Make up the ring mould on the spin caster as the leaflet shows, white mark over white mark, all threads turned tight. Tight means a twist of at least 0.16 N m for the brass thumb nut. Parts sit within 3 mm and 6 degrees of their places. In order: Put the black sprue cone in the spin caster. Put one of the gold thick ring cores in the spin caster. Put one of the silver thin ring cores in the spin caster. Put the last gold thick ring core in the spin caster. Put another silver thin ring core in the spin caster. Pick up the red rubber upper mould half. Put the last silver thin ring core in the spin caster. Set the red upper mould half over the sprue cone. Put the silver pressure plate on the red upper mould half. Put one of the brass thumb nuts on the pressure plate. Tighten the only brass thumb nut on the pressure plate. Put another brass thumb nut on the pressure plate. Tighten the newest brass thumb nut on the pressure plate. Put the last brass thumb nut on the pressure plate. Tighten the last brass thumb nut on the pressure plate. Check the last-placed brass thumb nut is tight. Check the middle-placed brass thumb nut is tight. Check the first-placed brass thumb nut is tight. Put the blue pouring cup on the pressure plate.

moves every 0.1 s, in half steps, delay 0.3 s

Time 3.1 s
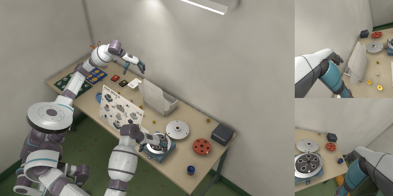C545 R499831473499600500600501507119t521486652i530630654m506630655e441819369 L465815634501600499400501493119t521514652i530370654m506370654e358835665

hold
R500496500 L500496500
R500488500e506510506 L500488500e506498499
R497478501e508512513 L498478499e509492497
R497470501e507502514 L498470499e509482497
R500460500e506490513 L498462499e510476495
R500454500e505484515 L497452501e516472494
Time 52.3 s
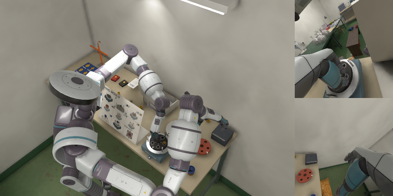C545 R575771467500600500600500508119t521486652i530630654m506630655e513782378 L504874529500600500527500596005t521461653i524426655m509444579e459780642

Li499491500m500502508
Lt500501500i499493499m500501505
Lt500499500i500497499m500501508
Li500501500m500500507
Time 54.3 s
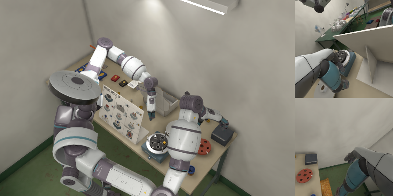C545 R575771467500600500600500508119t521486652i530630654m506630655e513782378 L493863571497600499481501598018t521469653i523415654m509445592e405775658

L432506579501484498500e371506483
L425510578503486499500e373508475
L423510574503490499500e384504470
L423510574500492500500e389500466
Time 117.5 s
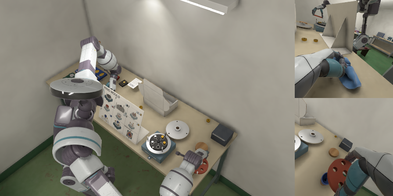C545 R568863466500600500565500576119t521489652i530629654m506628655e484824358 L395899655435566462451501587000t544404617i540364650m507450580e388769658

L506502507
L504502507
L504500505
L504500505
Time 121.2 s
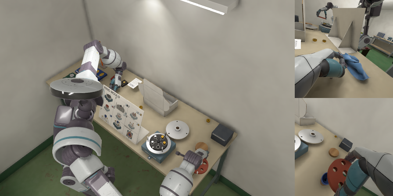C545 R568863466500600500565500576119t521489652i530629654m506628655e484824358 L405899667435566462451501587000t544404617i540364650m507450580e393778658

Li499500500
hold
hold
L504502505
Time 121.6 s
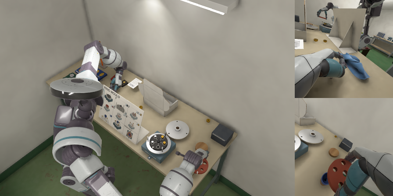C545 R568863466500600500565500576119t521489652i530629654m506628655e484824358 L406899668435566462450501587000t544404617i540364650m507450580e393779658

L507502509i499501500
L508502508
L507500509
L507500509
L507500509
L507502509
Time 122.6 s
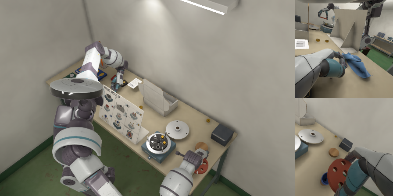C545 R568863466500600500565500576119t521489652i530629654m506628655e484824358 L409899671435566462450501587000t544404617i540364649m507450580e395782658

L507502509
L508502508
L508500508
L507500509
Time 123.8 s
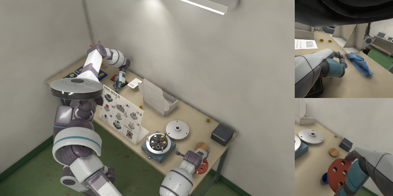C545 R568863466500600500565500576119t521489652i530629654m506628655e484824358 L413898676435566462450501587000t544404617i540364649m507450580e397786658

L498464501
L500476500
hold
hold
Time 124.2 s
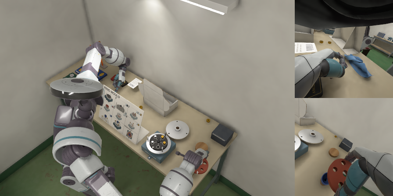C545 R568863466500600500565500576119t521489652i530629654m506628655e484824358 L413892676435566463451500587000t544404617i540364650m507450580e394780658

hold
hold
Lt500508510i497500501m500500501
Lt496531528i491502502m501499504
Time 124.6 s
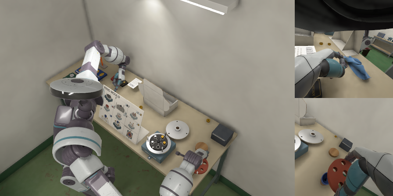C545 R568863466500600500565500576119t521489652i530629654m506628655e484824358 L413891676435566463450500587000t544404617i540364650m507450580e394779658

Lt488575538i489506503m501499507
Lt484583526i488507503m501497510
Lt485566507i492504501m500497508
Lt489536497i494502500m500497505
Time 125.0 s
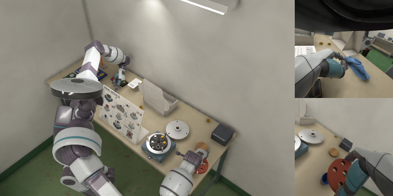C545 R568863466500600500565500576119t521489652i530629654m506628655e484824358 L413891676435566463450500587000t542424638i534365651m508450583e394779658

Lt493520496
Lt496512497i498500500m500499501
Lt498507498
hold
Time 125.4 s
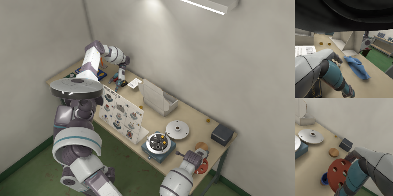C545 R568863466500600500565500576119t521489652i530629654m506628655e484824358 L413891676435566463450500587075t524504655i523371653m508446592e394779658

hold
L498494499505500495500t500497501i500503501
L497490497507500488500t500494502i500506502
L495492495511500480500t500491501i500508502
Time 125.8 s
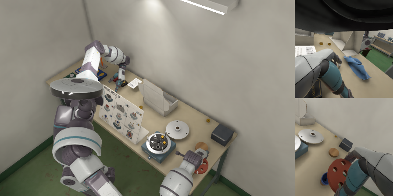C545 R568863466500600500565500576119t521489652i530629654m506628655e484824358 L413891676435566463450500587085t522514652i522371653m508446593e394779658

L495498495515500473500t500490501i500510501
L497498497518500468500t500490500i500510500e457438495
L503496495518496468500t500490499i500509499
L519488495518492468500t500491499i500509499
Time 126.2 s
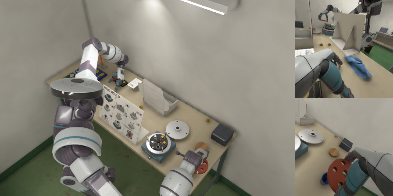C545 R568863466500600500565500576119t521489652i530629654m506628655e484824358 L413890675444577469451500587070t522504654i522381655m508446593e389769658

L529474494518488468500t500491500i500510500
L532466481518490468500t500491500i500510500
L525466464519496470500t500489500i500511500e433432475
L513470449519504470500t500490500i500510500e415448470
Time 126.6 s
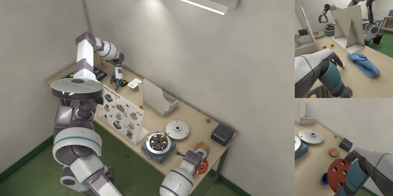C545 R568863466500600500565500576119t521489652i530629654m506628655e484825357 L417888675465591478446500584051t522491653i522394654m508446593e380756656

L501480444517510470500t499490500i500510500e408468467
L497506451511510478500t500491500i501510500e429498476
L499530465506508486500t500491500i501510500e456520489
L501540481502504491500t500491500i500504500e477530498
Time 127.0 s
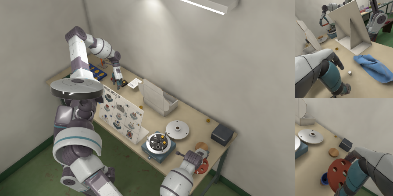C545 R568864466499600500565500576119t521489652i530629654m506628655e484825358 L422882666485599492448499585032t521479653i522407654m508446593e363744650

L501532496t500497500i500504500e492524502
L499518498500500500500t500497500e501514504
L500504500
Lt501494499i501506499m500500497
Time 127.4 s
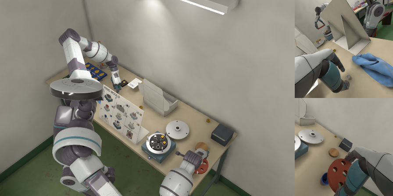C545 R568864466500600500565500576119t521489652i530629654m506628655e484825358 L422889661492600496451500587018t521469653i523415655m508446593e357749649

Lt500499500i500499500m500500501
Lt500497499i500503499m500499500
Lt499501500i499498500m500500502e489508497
Le478518494
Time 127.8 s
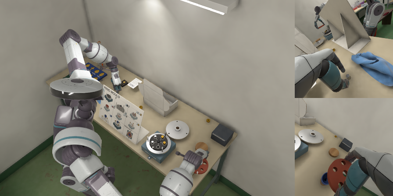C545 R568863466500600500565500576119t521489652i530629654m506628655e484824358 L422890661492600496451500587012t522465653i523419654m509446591e358750649

L499500498i500498501e473524493
Le476522494
Le478522494
Le475524492
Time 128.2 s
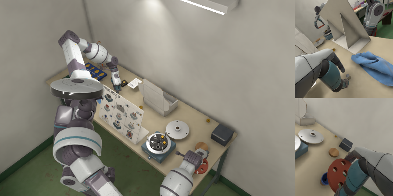C545 R568863466500600500565500576119t521489652i530629654m506628655e484825358 L422890661492600496451500587014t521466653i523417654m509446593e354753648

Le475526492
L500500500e475528492
Le477528492
Le476530490
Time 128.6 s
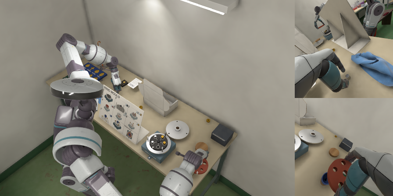C545 R569863466500600500565500576119t521489652i530629654m506628655e484824358 L422889661492600496451499587014t521466653i523417655m509446593e348758647

Le476530490
L501500498e476532490
Le476534490
Le478534489
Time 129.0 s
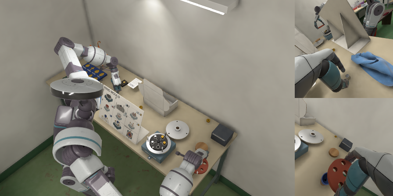C545 R568864466500600500565500576119t521489652i530629654m506628655e484825358 L421890661492600496451499587014t521466653i523417655m509446593e343764645

L498502501e478536487
Le480538487
hold
Le493514496
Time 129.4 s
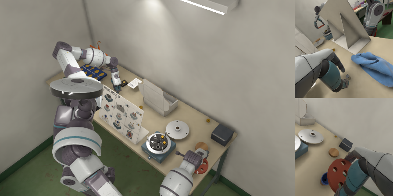C545 R568864466500600500565500576119t521489652i530629654m506628655e484824358 L422890661492600496451499587014t521466653i523417655m509446593e338772642

hold
hold
hold
hold
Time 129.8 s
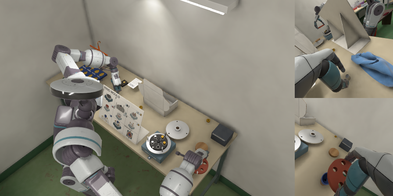C545 R569863466500600500565500576119t521489652i530629654m506628655e484824358 L422889661492600497451499587014t521466653i523417655m509446593e336776641

E499500
E484504
E456512
E421521
E392529
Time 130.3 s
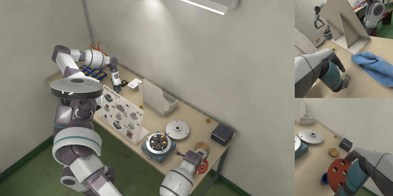C545 R568863466500600500565500576119t521489652i530629654m506628655e484824358 L422890661492600497451499587014t521466653i523417655m509446593e336776641

E377533
E378532
L500500500499500498500 E398527
E431518
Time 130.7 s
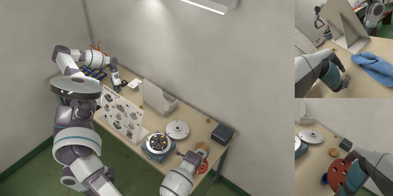C545 R568863466500600500565500576119t521489652i530629654m506628655e483824358 L422890661492600496451499587014t521466653i523417655m509446593e336776641

hold
hold
hold
hold
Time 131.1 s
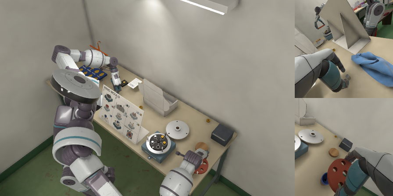C545 R568863466500600500565500576119t521489652i530629654m506628655e483824358 L422890661493600496451500587014t521466653i523417655m509446593e336776641

hold
hold
L498508495
L497518489499500502500
L498522492
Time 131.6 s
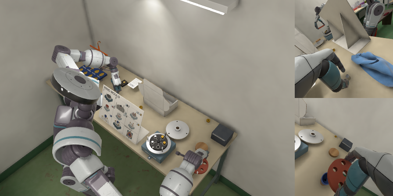C545 R568863466500600500565500576119t521489652i530629654m506628655e483824358 L422890661493600496451500587014t521466653i523417655m509446593e336776641

L498522499
L497520501
L498516499
L498510499
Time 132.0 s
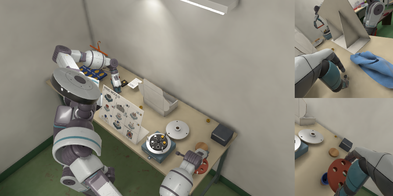C545 R568863466500600500565500576119t521489652i530629654m506628655e483824358 L421894660492600495451500587014t521466653i523417655m509446593e337777642

hold
hold
Lt500499500i500502500
Lt500496500i500505500
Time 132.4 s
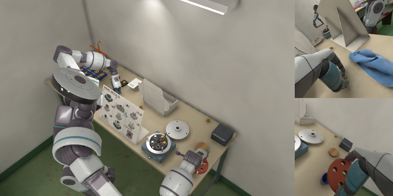C545 R568863466500600500565500576119t521489652i530629654m506628655e484824358 L421896660492600495451500587014t521466653i523417655m509446593e338778642

Li500505500
Lt500496500i500505500
Lt500497500i501505500
Lt500497500i501505500
Lt500497500i501506500
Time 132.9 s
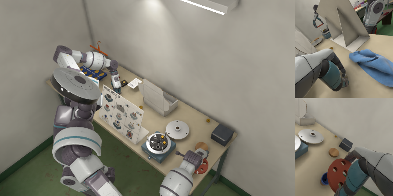C545 R568863466500600500565500576119t521489652i530629654m506628655e483824358 L421896660492600496451500587008t521462653i523422655m509446593e338778642

Lt500497500i500503500
Li500504498m500500499
Lt501493498i501508497m500500496
Lt501489497i502511496
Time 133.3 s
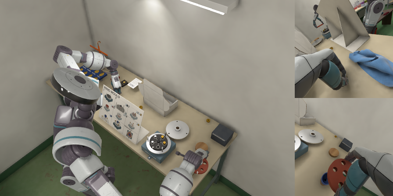C545 R568863466500600500565500576119t521489652i530629654m506628655e483824358 L421896660492600496451500587003t521460653i524427656m509446593e338777642

Lm500500496
Lt501489497i502511497m500500496
Lm500500496
Lm500500496
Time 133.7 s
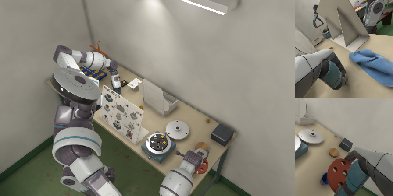C545 R568863466500600500565500576119t521489652i530629654m506628655e483824358 L421896660492600496451500587002t521459653i524428655m509446589e338778642

hold
Lt502489497m500500496
hold
Lm500500496
